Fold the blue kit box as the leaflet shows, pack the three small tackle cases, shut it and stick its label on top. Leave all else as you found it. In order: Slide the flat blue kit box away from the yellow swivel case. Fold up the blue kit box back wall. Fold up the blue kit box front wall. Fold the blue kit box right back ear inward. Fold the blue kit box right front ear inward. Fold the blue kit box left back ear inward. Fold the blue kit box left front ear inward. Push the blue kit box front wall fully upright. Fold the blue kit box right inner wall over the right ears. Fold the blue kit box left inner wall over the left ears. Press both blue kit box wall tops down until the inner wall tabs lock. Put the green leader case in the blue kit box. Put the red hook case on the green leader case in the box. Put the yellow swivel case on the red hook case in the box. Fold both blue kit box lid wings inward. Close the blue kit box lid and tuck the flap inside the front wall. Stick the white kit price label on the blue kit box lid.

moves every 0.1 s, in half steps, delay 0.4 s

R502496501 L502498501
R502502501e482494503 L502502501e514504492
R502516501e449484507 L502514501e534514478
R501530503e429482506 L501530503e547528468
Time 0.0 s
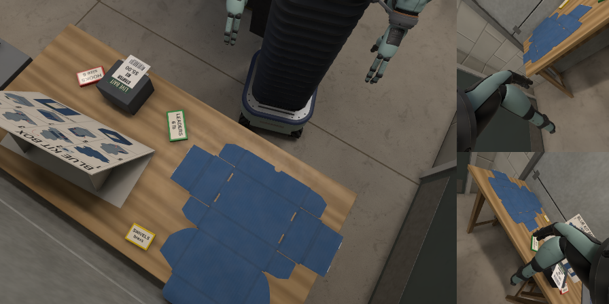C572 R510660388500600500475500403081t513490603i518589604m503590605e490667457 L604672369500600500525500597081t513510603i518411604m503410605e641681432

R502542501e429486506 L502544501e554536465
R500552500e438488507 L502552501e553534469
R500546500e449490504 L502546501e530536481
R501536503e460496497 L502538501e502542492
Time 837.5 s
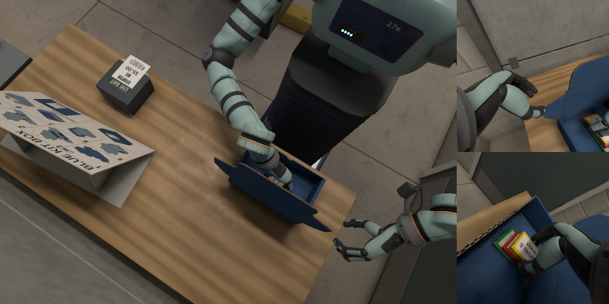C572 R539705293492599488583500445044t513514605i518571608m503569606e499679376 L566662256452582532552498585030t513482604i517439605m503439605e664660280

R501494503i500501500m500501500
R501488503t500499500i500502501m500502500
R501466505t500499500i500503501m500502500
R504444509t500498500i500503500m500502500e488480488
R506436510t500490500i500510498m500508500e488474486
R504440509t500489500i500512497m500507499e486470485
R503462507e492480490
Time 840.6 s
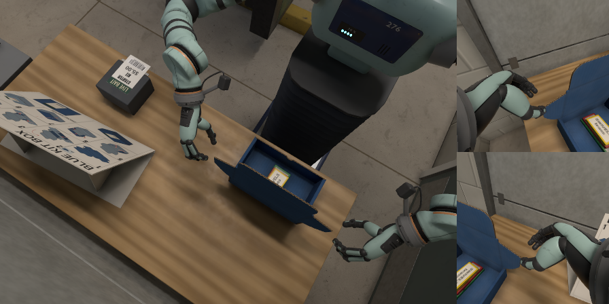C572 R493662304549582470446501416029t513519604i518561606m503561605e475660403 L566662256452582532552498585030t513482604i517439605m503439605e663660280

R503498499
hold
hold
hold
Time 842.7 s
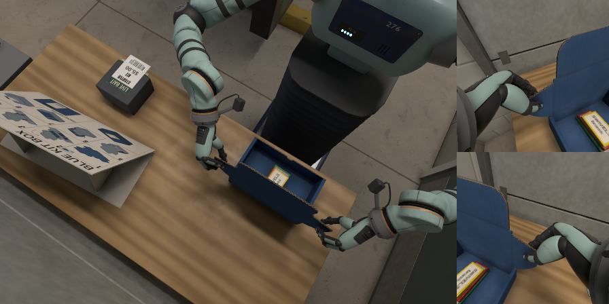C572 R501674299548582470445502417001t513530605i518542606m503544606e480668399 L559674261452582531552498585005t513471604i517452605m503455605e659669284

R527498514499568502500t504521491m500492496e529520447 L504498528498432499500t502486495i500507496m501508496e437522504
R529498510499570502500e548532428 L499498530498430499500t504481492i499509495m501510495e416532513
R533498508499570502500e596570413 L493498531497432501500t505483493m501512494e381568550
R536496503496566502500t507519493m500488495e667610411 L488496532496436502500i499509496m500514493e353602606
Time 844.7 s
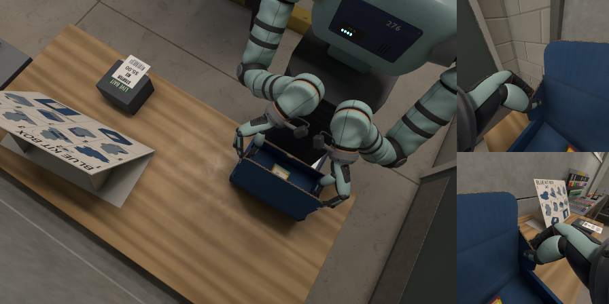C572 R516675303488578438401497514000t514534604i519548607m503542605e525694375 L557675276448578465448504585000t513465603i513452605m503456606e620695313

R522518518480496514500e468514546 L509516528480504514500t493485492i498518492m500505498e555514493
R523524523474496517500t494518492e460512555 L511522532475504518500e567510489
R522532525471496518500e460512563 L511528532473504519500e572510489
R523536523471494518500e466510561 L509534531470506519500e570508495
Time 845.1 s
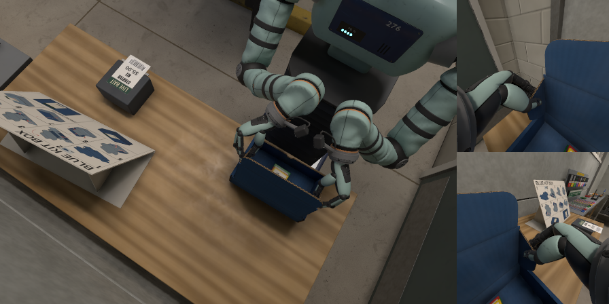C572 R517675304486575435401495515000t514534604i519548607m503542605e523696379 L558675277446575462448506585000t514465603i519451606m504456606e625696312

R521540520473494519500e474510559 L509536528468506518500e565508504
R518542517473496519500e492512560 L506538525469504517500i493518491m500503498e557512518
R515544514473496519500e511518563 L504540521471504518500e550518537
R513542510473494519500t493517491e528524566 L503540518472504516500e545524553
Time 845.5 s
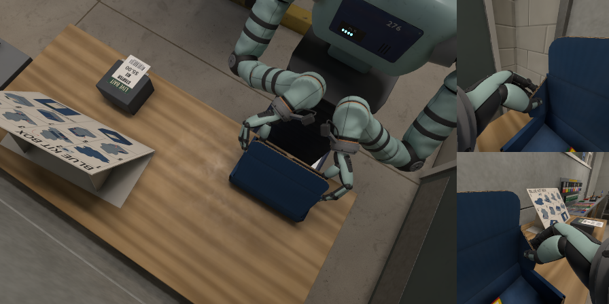C572 R520679309477560423403485518000t514534604i519549607m504543605e518698388 L562679281439561450446514583000t515466603i524452606m504457606e636698311

R511534509478494517500e540524561 L503536514476504513500i500516493m500505498e538524562
R510528506483496513500e548522552 L504532509479504511500e528522566
R510522503489498510500e541514536 L503526507487504506500e518516552
R509516501497496505500e527508521 L500520504495502501500e508510533
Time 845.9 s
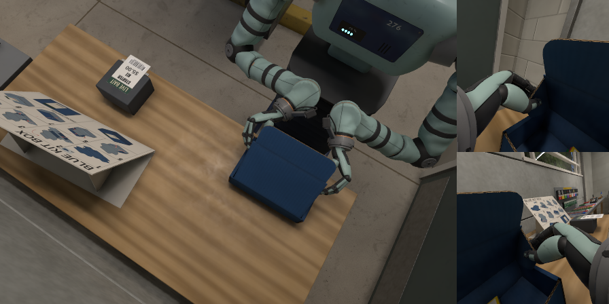C572 R522686313470537412406475522000t513534604i519548607m504543606e516702402 L565686285431537438443525578000t512466603i517453605m504456606e649701316

R505508499499496502500m500499500e513504510 L496512502498502499500e502504515
hold
hold
Rt497515493i497482493 L496502502501502498500t496487495i498514495
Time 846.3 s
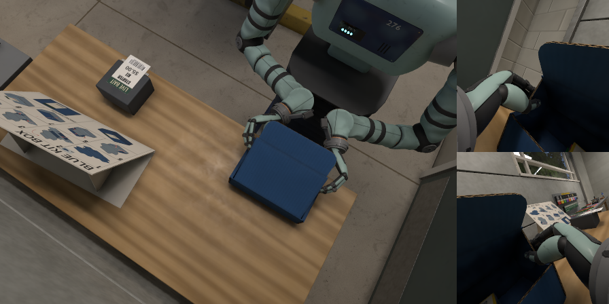C572 R523692315468520407408469525000t511533604i519547607m504543606e527707414 L566692287427520434441531575000t511466603i518452605m503456606e655706330

R504498498t498506498i499493498m500499500e509502505 L499500502t498495498i499506498m500502499e502502513
R503498499t500499500i500501500m500501500e514502508 Lt500501500i501500500m500499500e501504517
R502498501t500499500i500501500m500501500e512502507 L502500501i502499500
R503496502t500498500i500502500m500502500e512502507 L502498501t500502500i501499500m500498500e502502513
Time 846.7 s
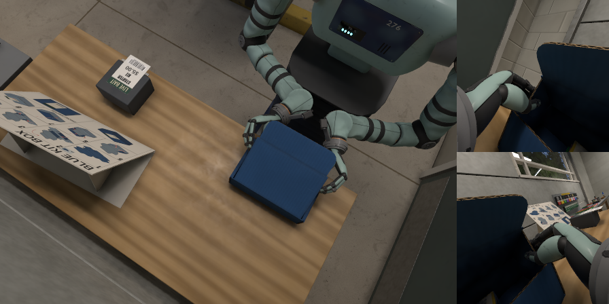C572 R523693316468519407408469525000t511533604i519547607m504544606e527707415 L566692287427519434441531574000t511466603i518452605m503456606e656706331

R503494502t500498500m500502500e513502505 L501496503t500502500i500498500m500498500e500504519
R502492504t500495500i500507500m500507500e513504505 L502494504t500505500i500495500m500494500e500504516
R507492509t501490500i499509497m500511499e517504510 L507492509t500512500i500489499m500489499e502504520
R520486533t501485500i499516497m500514499e533504534 L521486531t501517501i499485499m500485499e517504545
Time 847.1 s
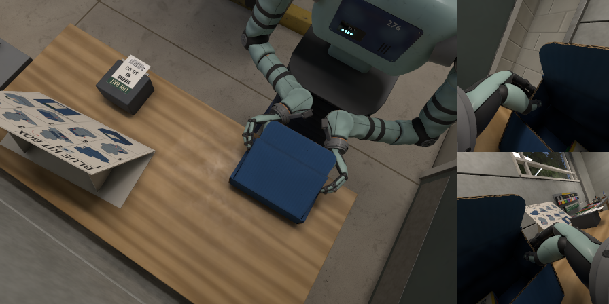C572 R523692316469519407408469524004t511531604i519550607m504546607e531707417 L566692287427520435441531575003t512468604i519450606m503454607e656707334

R528480559t501482500i498515497m500515499e536500557 L541480548t501519501i499484499m500483499e536500557
R498480569t501481500i499515500m500515500e504494563 L562480528t501520501i499484500m500482500e556494538
R463484562503500502500t501481500i499514501m500517500e470486561 L570482495499500497500t500519500i500484500m501482500e566488523
R450486540522500513500t501481500i500515501m500519500e455484541 L557484471498500476500t501517499i500486500m501480499e554486500
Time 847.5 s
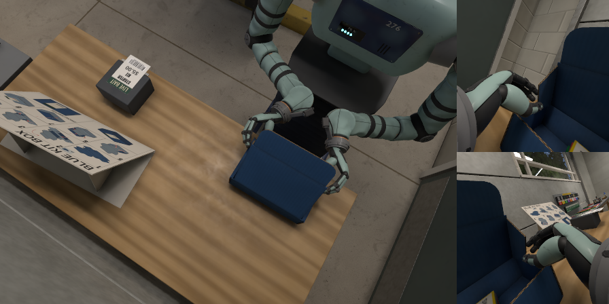C572 R525691319469520407408469524023t512522604i519560605m504556606e535708421 L568691290427520435442531575024t512479604i518440605m503444606e658708341

R451484520543500526500t500483498i500512500m500519500e450486517 L539484463496500451500t500515498i500489499m500483499e535486472
R453484505556500531500t500490498i500508498e452488495 L525484462494500436500t500509499i500492499e518488455
R457482498561500534500t500496499e452490479 L515484463494502431500e502490445
R461482495563500535500i500503499e455492466 L511484462495502430500m500499500e490492443
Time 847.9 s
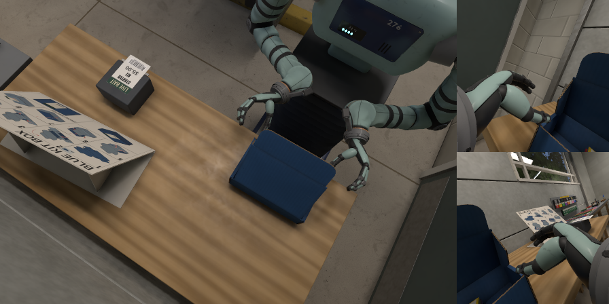C572 R522688331469523408409466522061t512502605i518577606m504574606e534707431 L581688292428523435443534575064t512499605i518421605m503424606e668706347

R463482492564500533500e460492458 L508484463494500429500e480494444
R465480484564498533500e463492445 L501486463494500429500e469494442
R468478476562494532500e461490440 L492488463497506431500e467490438
R470476468553474520500e439474454 L484490460505526445500e497472426
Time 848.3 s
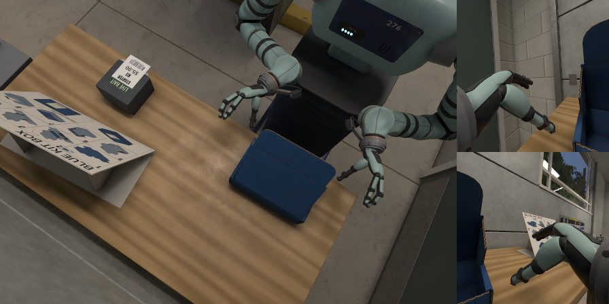C572 R510685332459555427422437497081t513489603i518586605m504589606e521703430 L587685282449555434472562573081t513510603i518411604m503410605e672703334

R472470458545452503500e411450473 L478490459516548461500e530448411
R474462450540440496500e400432473 L470490457525560470500e542424399
R477460444538438495500e397416466 L463490452527562474500e537406392
R486462445536438494500e402402465 L458492454527562474500e525392396
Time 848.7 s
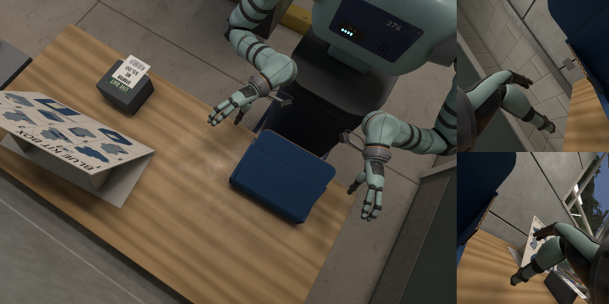C572 R503683329449571451437431465081t513489603i518589604m504590606e514702420 L586684274475571434506569572081t513510603i518411604m503410605e667702324

R495462450535436495500e417398467 L455494459528562472500
R509464454531434500500 L453496465528562472500
R522464459525432501500 L451500473525562473500
R530466462522432502500 L447504483523560474500
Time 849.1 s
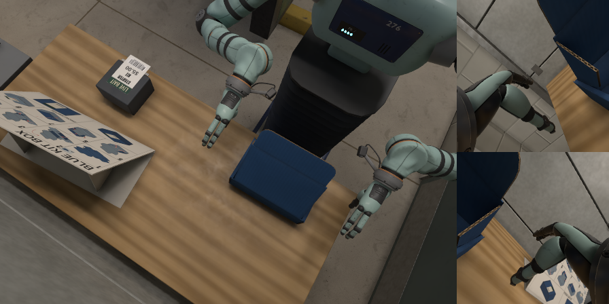C572 R498676317470586458462449423081t513489603i518589604m504590606e493688413 L578684265471587460553550569081t513510603i518411604m503410605e673686303

R535470465522432502500 L443508490524560472500e414456456
R538472464522432502500e495452430 L438512495524562472500e391472465
R539472465522432502500e508458416 L434512505523562474500e375478475
R539474465522432502500e518458408 L435514519515554474500
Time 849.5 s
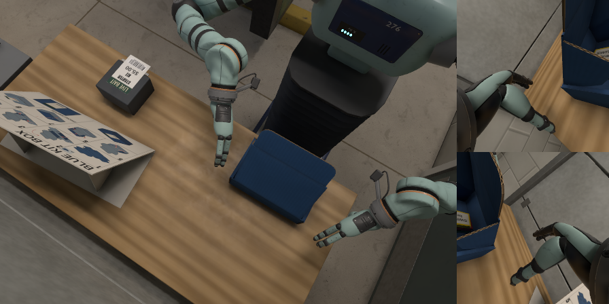C572 R501669307488594469507470405081t513489603i518589604m504590606e478667405 L568684258480597490588522542081t513510603i518411604m503410605e670663284

R541472466524430503500e526452401 L438514533509546477500
R543470470523430504500 L440514546502538480500
R541472471521436503500 L443514552499532486500
R526480483512462503500 L467508536498518492500
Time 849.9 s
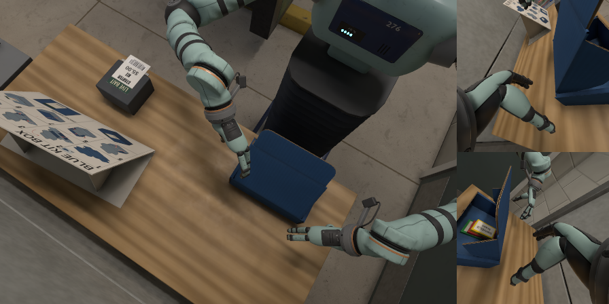C572 R510663299498599483555487418081t513489603i518589604m504590606e477655390 L554688259502599511600498499081t513510603i518411604m503410605e648656276

R511492497 L492500514
R504496505500500500500
R502496504
L502498501500500500500
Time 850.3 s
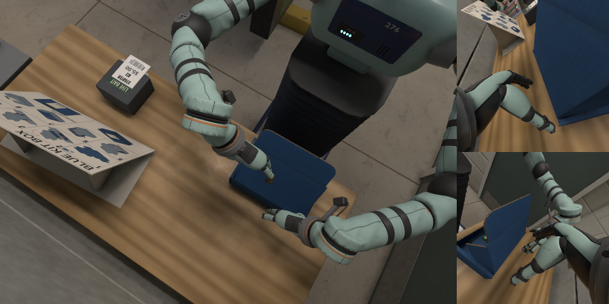C572 R518658292500600500588500453081t513489603i518589604m504590606e484643369 L542692268519598510595485471081t513510603i518411604m503410605e625653277

hold
R522496502 L508506507505498499500
R562488505501498503500 L517522515514492497500
R590482505501498505500 L520526517514492497500
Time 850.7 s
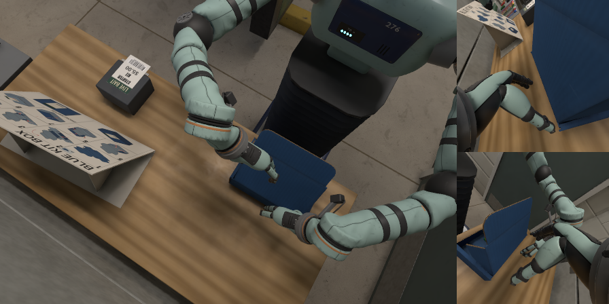C572 R518658292500600500589500454081t513489603i518589604m504590606e485641367 L542692269519598509594484471081t513510603i518411604m503410605e623652278

R600482504503498507500 L513518510508496498500
R589490511502498504500 L506512506
R567504524502498501500 L502512504
R551522540500502500500 L500508504
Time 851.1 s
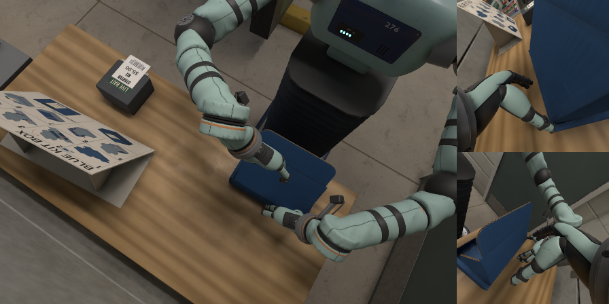C572 R529656292497600501589503455081t513489603i518589604m504590606e487640364 L544696271521596517595484473081t513511603i518411604m503410605e626655278

R541540557500508500500e489540522
R537550564501514498500 L501504503502500501500t500496501
R538556562501520498500
R537564559500526500500 Lt500494502
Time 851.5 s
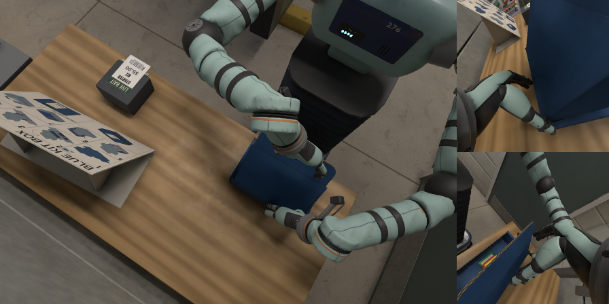C572 R546658297495600502589506455081t513489603i518589604m504590606e490640361 L545698271522596519595484473081t513513602i518411604m503410605e625656279

R533568554500532500500i501500500 Lt500494502
R525568543497530493500e497566540
R517566531487522483500 Lt500493502
R509564524480516479500 Lt500492502
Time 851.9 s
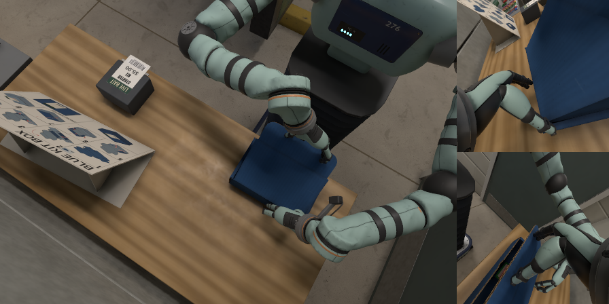C572 R553669309495600502583505444081t513489603i517589604m504590606e487647366 L544698271522596519595483473081t513513602i518411604m503410605e625656279

R506564522479514480500
R505564515482506483500 Lt500491502
R501564505485496486500
R496560495485486486500m500499499 Lt500491502
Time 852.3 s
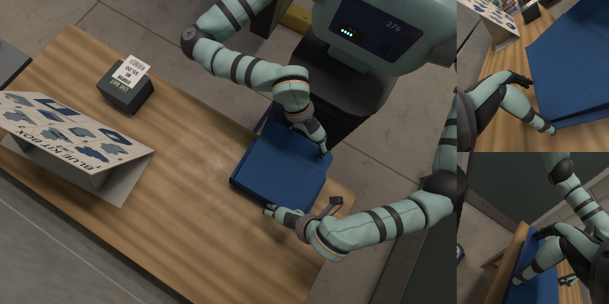C572 R558686318506600494569491428081t512489603i518588605m504590606e486668381 L545698271522596519595483473081t513513602i518411604m503410605e625656279

R489550487484480484500
R486536485488484486500 Lt499493501
R491520488494494494500m499498501 Lt500495501
Lt500496500
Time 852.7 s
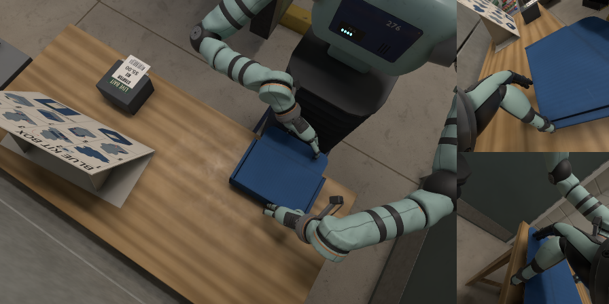C572 R559699319519596481568473431081t513489603i518588605m504590605e491682397 L545698271523596519595483473081t513510603i518411604m503410605e625656279

Rt497500500m498497502
R498502496t496500500
Rt496501500
Rt496501500m497497502
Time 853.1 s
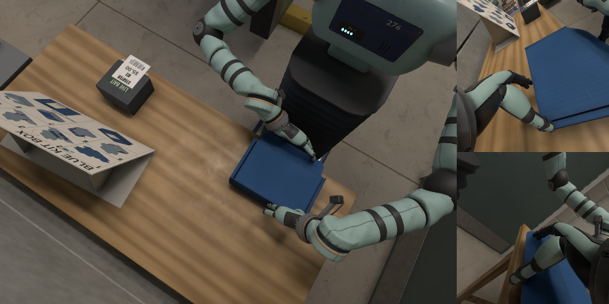C572 R558704317527593475570463439081t515489603i518588605m505591604e492684402 L545698272523596519595483473081t513510603i518411604m503410605e625656279

R497490493503508502500t496501500m497496502
R496472491502518501500t496500500
R496462488498522499500t496501500 Lt500496501
R494460487493524496500m497498500e514516504 Lt500500501
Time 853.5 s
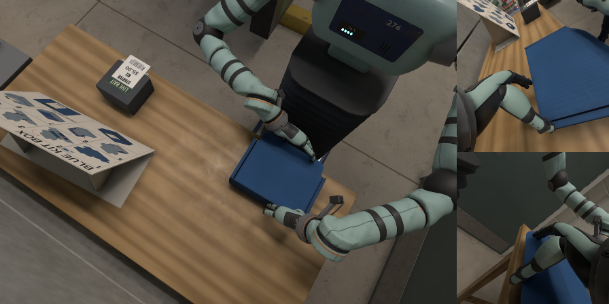C572 R557704317527593475570463439081t514489603i518588605m505591605e492684402 L545698272523596519595483473081t513510602i518411604m503410605e625656279

R492458486491524492500m499500499e520522510 Lt500498501i501504501m500502500
R492458486489524491500t495506501m501502499 Lt500492502i501507502m500504501
R493466484491526495500t494507502m502502499 Lt500489502
R495476481492530498500t493508502 Lt500492503i502504502m500501501
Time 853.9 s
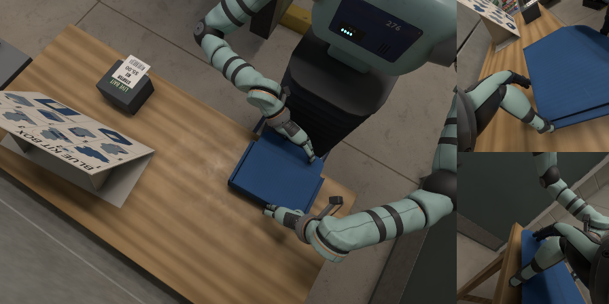C572 R556698315525592471561461430081t514486602i518588605m502588606e492685402 L545698271522596519595483473081t513511602i517411604m503410605e625656279

R493480480494532499500t493510503m501501500 Li502502501m500499500
R492482479496532500500t493512503 Lt500495502i503502501
R493484477496532500500t493513503 Lt500496501i503501500m500498499
R494484475497534501500t494514504
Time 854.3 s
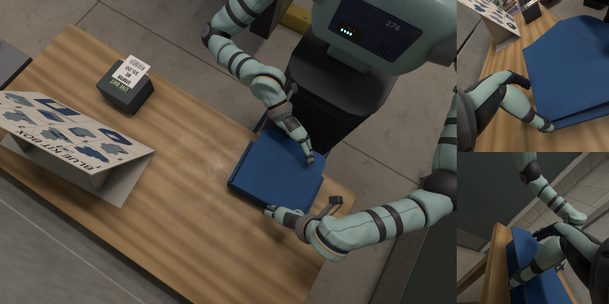C572 R554690312522588458540453422081t515484601i518588605m503589605e500693405 L544698271522596519595483474081t513510603i515412604m503414606e625656279

R491486472502534501500t495514504 Lt500496501i503500500
R491488469506532501500t496513503 Lt500493502i503500500m500503500
R486492466511526502500t498514503 Lt500493502i503505501m500507500
R483498462511518502500t499513503 Lt500494502i503505501
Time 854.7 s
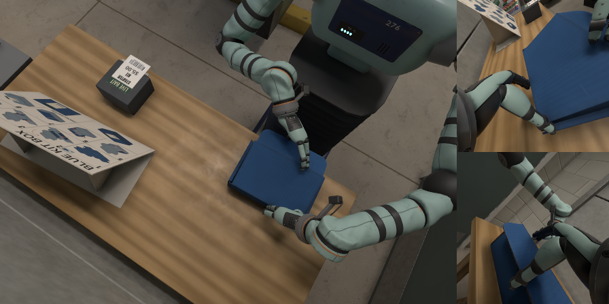C572 R552688309513587453522451416081t512486602i518588605m503590605e508698404 L544698271522596519595483474081t513512603i515412605m503412605e625656279

R482504464514508504500 Li503505501
R484506467520498502500t500510502i500497501 Li502503500m500501500
R490504473525492501500t501510502e479470446 Li502502500
R492502479531490502500t501509502i500495502e465458442
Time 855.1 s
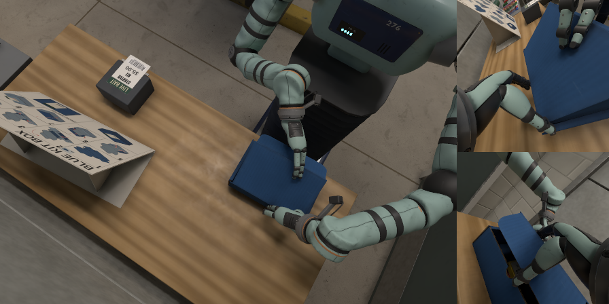C572 R548686302502590457502457410081t509491603i518591603m503590605e520701394 L544698271522596519595483474081t512513602i515415605m503417605e625656279

R495500485524492503500e468464455
Rt499507501i501493502
Rt499505501i502493503
R503498499503498502500t498504500i502492503 Li502501499
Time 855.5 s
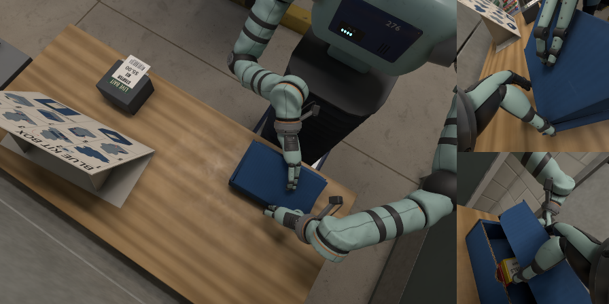C572 R545688297502596473506473404081t513493604i517593603m503590605e516696384 L544698271522596519595483474081t512514602i516417606m503418605e625656279

Rt498502500i502491503 Li502501499
R503502502506488501500t498501499 Li502501499
R506510506512474503500t497501499i502490503 Li502500499
R509514508519478504500 Li501500499
R511512509526492506500i503492503
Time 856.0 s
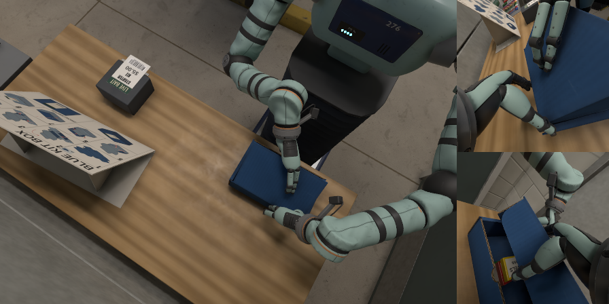C572 R545688296502597476507476403081t514494604i517592603m503590605e514694382 L544698271522596519595483474081t513514602i516417606m503418605e625656279

R511512509534502506500t497499501i502498501m500499500 Lt500496501i501493498m500492500
R510512506535508507500t498503501i501495501m500497500
R508514502529506506500t498506502m500495501
R504514500520502502500t499509502i501495501m500493501
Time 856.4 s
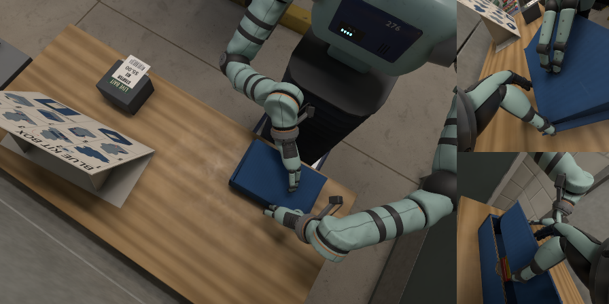C572 R545691298503599485519485403081t515492603i517589604m503590605e512691380 L544698271522596519595483474081t513514602i517419606m503418605e625656279

R501512503512502503500t499499500i501502499m500496500
Rt500494499i501508498m501499501
R501492503
R499478502i500508497m501497502
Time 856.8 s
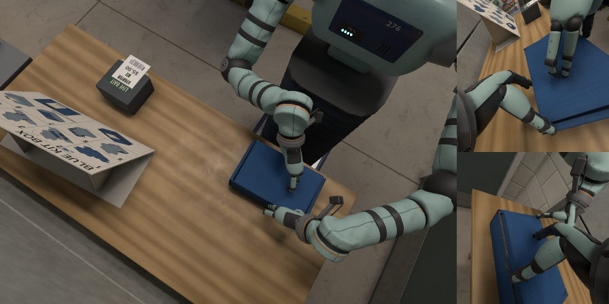C572 R547693299499600505514505401081t513493604i517585606m503591605e512688374 L545698271522596519595483473081t514513602i517413605m503411605e625656279

R500476500i500504499
R500484500i500502499m499500500
Lt499495502i500501500m500503500
Rm500501500 Lt499497501i500498499m500499500
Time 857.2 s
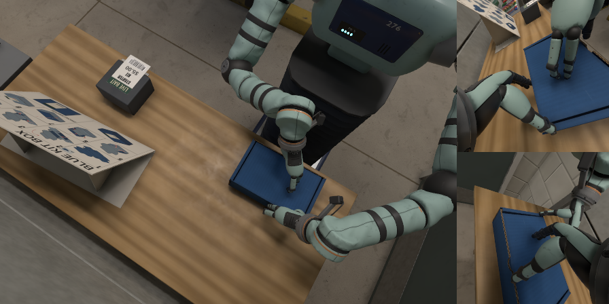C572 R547694300498600509514509401081t513491604i518586605m503591605e513687372 L545698271522596519595483473081t513513602i517413605m503410605e625656279

Lt499496501m500499500
R502498501 Lt498495502
R494492506498500499500t500503501i500498501m500496500 L502492501t499493502i501502500m500505500
R474476517495504501500t500509501i500493501m500490499 L501462498t499488503i501507500m500510500
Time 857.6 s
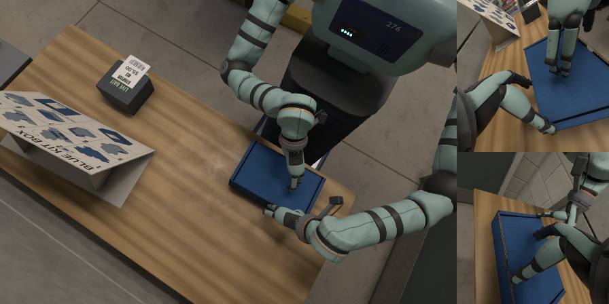C572 R547691300498599510514510401081t513490603i518589604m503589606e512685370 L545698271522596519595483473081t514513602i517413605m503411605e625656279

R447466531492508502500t500511501i500490501m500488499 L498436499498500503500t499487502i500509500m500512500
R418476547486512503500t500512500i500490501m500489500e461514558 L503436507496506507500t500486501i500507499m500512500
R402490558482516503500t500511500i500489500m500487500e463528585 L511448516491512511500t500488500i500508499m500512500
R396498561482516503500t500511500i500488500m500488500e465526598 L524462522484522519500t500490500i500510500m500511500
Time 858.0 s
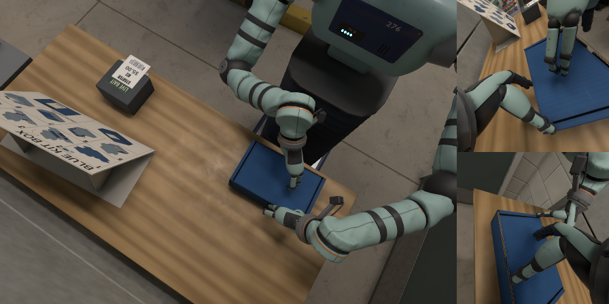C572 R544689301498600508512508401081t513493604i518587605m504586605e510685372 L545695271522596519595484473079t513508604i518418606m503415605e625655278

R394498560484516504500t500513500i500489500m500488500e472520602 L532472524479530527500t500496500i500504500m500505500
R395498559483518506500t500511500i500489500m500495500e482518601 L532478524478532529500t500496500i500505500m500504500
R398498558483518506500t500503500i500495500m500495500e489516601 L530484520481528524500t500497500
R399500561483516506500t500503500i500495500m500496500e497512598 L517492510490516513500t500496500
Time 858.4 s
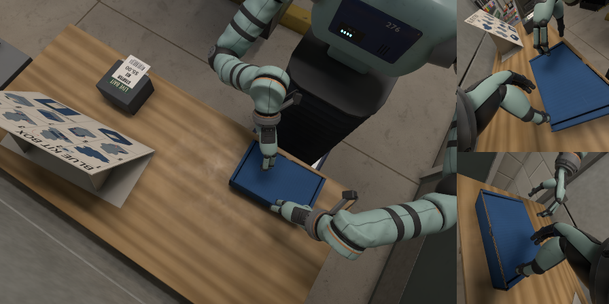C572 R524686312497600496502496400051t513507605i518572605m504570605e501689389 L547684273514598510593490465050t513493605i518430605m503430605e631651276

R399500563481516505500m500498500e507510597 Lt500496500i500503500m500502500
R402498570481518505500t500500499i500499500e518510595 L499498502500500500500t500501500i500501500m500501500
R410498577484518504500t500503500i500497500m500499500e527508591 Lt500499500
R418496584484518504500t500501500i500499500e537506590 Li500499500
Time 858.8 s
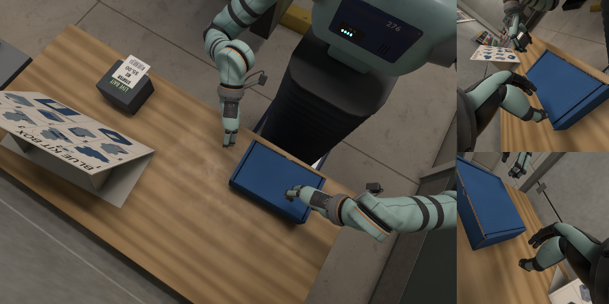C572 R501686325492598483489482402034t513516605i518563605m504562605e499693412 L552681276497600495586500449042t513489605i518434606m503434605e641656276

R425496590483516506500e545506585
R428496594483516506500i500501500e551506579
R429498595481518505500e552504568
R429498595482518503500e552502557
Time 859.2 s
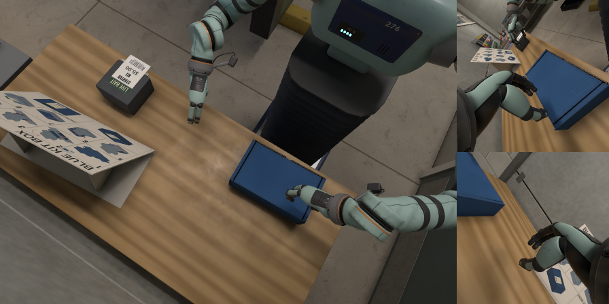C572 R480686341487595471478468408030t513518605i518560605m504561605e505694433 L552681276497600495586500449040t513487605i518435606m503435605e641655276

R429498595482518503500e548500545
R429496595482518503500e541498536 L502498501
R431498596484518504500e533500527
R431498596483518506500e526500518
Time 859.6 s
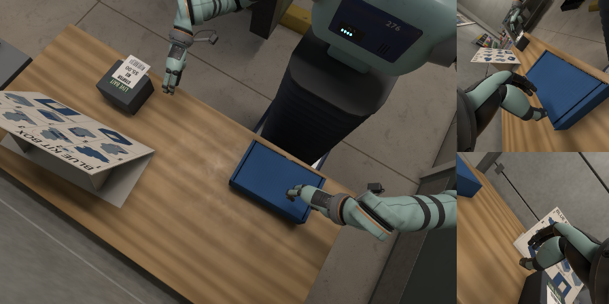C572 R466685360480590461469456416030t513518605i518561606m504560605e513694446 L552681276497600495586500449040t513487605i518435606m503435605e641656276

R438498584484516504500e517500510
R467498548490508501500
hold
hold
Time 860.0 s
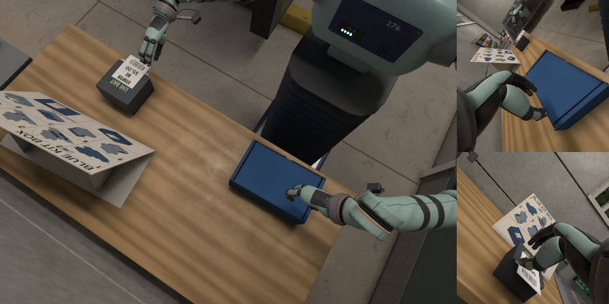C572 R448684383470582451460443428030t513518605i518561606m504560605e524694457 L552681276497600495586500449040t513487605i518435606m503435605e641656276

R504498498
hold
hold
L503496502
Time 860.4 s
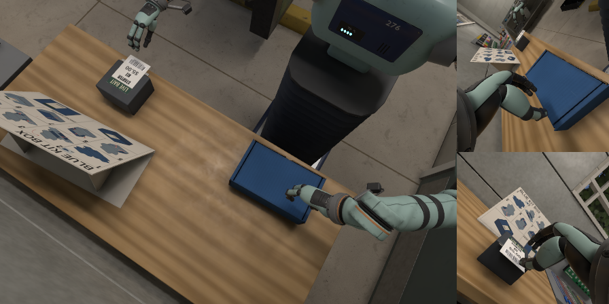C572 R443684390468580449458440432030t513518605i518561606m504560605e524693457 L552681276498600495586500449040t513487605i518435606m503435605e640656276

L504496500
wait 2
R503518502482500510500
R506540506466500522500
R506546506460500525500e564554420
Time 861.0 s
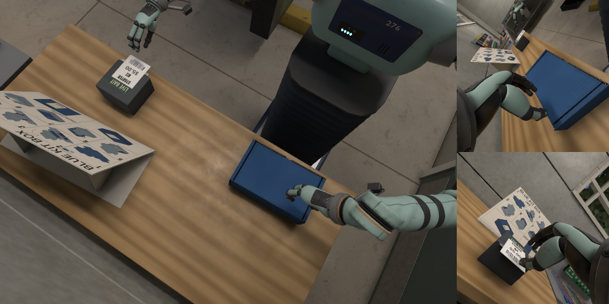C572 R443685389468580449458440432030t513518605i518561606m504560605e525693457 L552681276497600495586500449040t513487605i518435606m503435605e641656276

R502542501462502524500
R494530490476502516500
R489516479490500508500
R487506476496500502500
